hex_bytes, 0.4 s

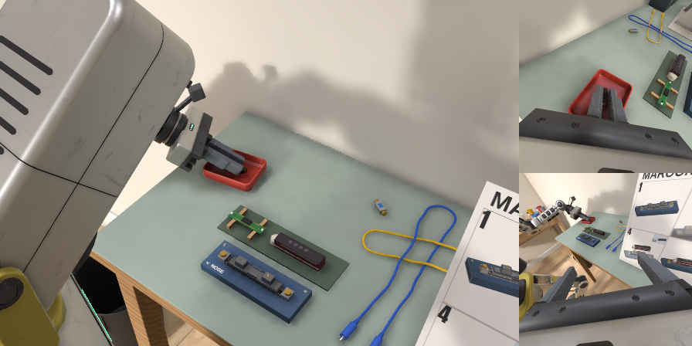R 148 560 204, -14 41 90, 99 0 15, 110. L -66 734 801, 81 57 -10, -13 0 -99, 11. Base. Camera 759, -2 69 73, 100 3 0

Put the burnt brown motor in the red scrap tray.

800800800800800800000800800800801808801C62800800800
